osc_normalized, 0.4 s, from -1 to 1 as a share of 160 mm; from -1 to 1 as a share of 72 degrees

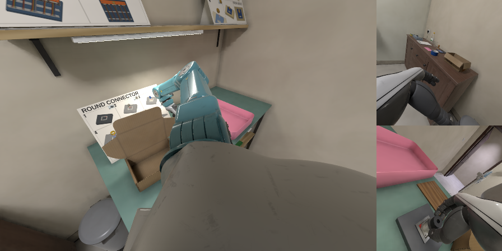R 185 -679 81, 0 -1 -100, -87 49 0, 32, tips 15 23 124, 24 71 125, 6 71 125. L 415 194 145, 38 -77 -52, -86 -50 11, 96, tips 15 12 123, 21 -106 124, 4 -106 125. Base. Head -86 39. Camera 86 -85 564, 6 -77 -63, -100 -8 0

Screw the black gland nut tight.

[-0.005, 0.007, -0.001, 0.002, 0.004, 0.292, 0.31, 0.000, 0.000, 0.000, 0.000, 0.000, 0.000, 0.000, 0.000, 0.000, 0.000, 0.000, 0.000, 0.000, 0.000, 0.000, -1.00, 0.000, 0.000, 0.000, 0.000, 0.000, 0.000, 0.000, 0.000, 0.000, 0.000, 0.000, 0.000, 0.000, 0.000]
